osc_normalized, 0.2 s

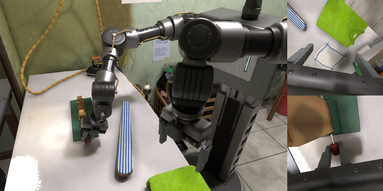R 652 -317 34, 32 -30 -90, -83 37 -42, 21. L 614 155 333, 0 0 -100, 0 100 0, 110. Base. Camera 938 363 763, -56 -60 -57, -74 67 2

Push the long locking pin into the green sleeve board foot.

[-0.027, -0.072, -0.002, 0.000, 0.000, 0.000, 0.99, 0.000, 0.000, 0.000, 0.000, 0.000, 0.000, -1.00, 0.000, 0.000, 0.000]
